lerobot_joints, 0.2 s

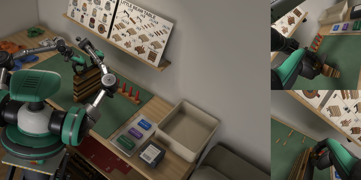R joints 120 22 -95 70 70 -95 82, 651 -131 1084, 0 0 -100, 79 -61 0, 20, tips 14 29 124, 24 64 125, 6 63 125, -10 41 57, -22 41 52. L joints 116 25 -86 87 104 -65 2, 518 -58 1085, -1 1 -100, -45 89 1, 20, tips 15 -29 124, 24 -64 125, 6 -65 125, -10 -41 57, -22 -41 51. Torso joints 209. Base. Camera -799 -521 2232, 74 5 -67, 19 -97 14
{"right_j1.pos": 119.9, "right_j2.pos": 21.8, "right_j3.pos": -94.8, "right_j4.pos": 69.7, "right_j5.pos": 69.7, "right_j6.pos": -94.8, "right_j7.pos": 81.6, "right_grip.pos": 21, "right_thumb_x.pos": 14.1, "right_thumb_y.pos": 28.5, "right_thumb_z.pos": 123.9, "right_index_x.pos": 24.0, "right_index_y.pos": 64.2, "right_index_z.pos": 124.7, "right_middle_x.pos": 6.0, "right_middle_y.pos": 63.4, "right_middle_z.pos": 125.2, "right_ring_x.pos": -9.8, "right_ring_y.pos": 41.2, "right_ring_z.pos": 56.7, "right_little_x.pos": -21.8, "right_little_y.pos": 40.8, "right_little_z.pos": 51.6, "left_j1.pos": 116.3, "left_j2.pos": 24.7, "left_j3.pos": -85.6, "left_j4.pos": 87.2, "left_j5.pos": 103.9, "left_j6.pos": -65.4, "left_j7.pos": 1.8, "left_grip.pos": 21, "left_thumb_x.pos": 15.2, "left_thumb_y.pos": -29.4, "left_thumb_z.pos": 124.1, "left_index_x.pos": 24.1, "left_index_y.pos": -64.4, "left_index_z.pos": 125.3, "left_middle_x.pos": 6.4, "left_middle_y.pos": -64.8, "left_middle_z.pos": 125.1, "left_ring_x.pos": -9.6, "left_ring_y.pos": -41.5, "left_ring_z.pos": 56.9, "left_little_x.pos": -21.7, "left_little_y.pos": -41.1, "left_little_z.pos": 51.2, "t1.pos": 208.8, "forward.pos": 0.0, "left.pos": 0.0, "turn_left.pos": 0.0}

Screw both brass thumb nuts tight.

{"right_j1.pos": 119.5, "right_j2.pos": 16.8, "right_j3.pos": -95.3, "right_j4.pos": 63.1, "right_j5.pos": 69.3, "right_j6.pos": -101.3, "right_j7.pos": 90.3, "right_grip.pos": 7, "right_thumb_x.pos": 14.1, "right_thumb_y.pos": 28.5, "right_thumb_z.pos": 124.9, "right_index_x.pos": 24.0, "right_index_y.pos": 64.2, "right_index_z.pos": 125.7, "right_middle_x.pos": 6.0, "right_middle_y.pos": 64.4, "right_middle_z.pos": 125.2, "right_ring_x.pos": -9.8, "right_ring_y.pos": 40.2, "right_ring_z.pos": 57.7, "right_little_x.pos": -21.3, "right_little_y.pos": 40.6, "right_little_z.pos": 51.8, "left_j1.pos": 112.7, "left_j2.pos": 23.1, "left_j3.pos": -81.7, "left_j4.pos": 82.3, "left_j5.pos": 109.4, "left_j6.pos": -68.9, "left_j7.pos": -14.6, "left_grip.pos": 7, "left_thumb_x.pos": 15.2, "left_thumb_y.pos": -28.4, "left_thumb_z.pos": 124.1, "left_index_x.pos": 24.1, "left_index_y.pos": -64.4, "left_index_z.pos": 124.3, "left_middle_x.pos": 6.5, "left_middle_y.pos": -64.8, "left_middle_z.pos": 124.1, "left_ring_x.pos": -9.7, "left_ring_y.pos": -41.0, "left_ring_z.pos": 57.2, "left_little_x.pos": -21.7, "left_little_y.pos": -40.1, "left_little_z.pos": 52.2, "t1.pos": 208.9, "forward.pos": 0.0, "left.pos": 0.0, "turn_left.pos": 0.0}
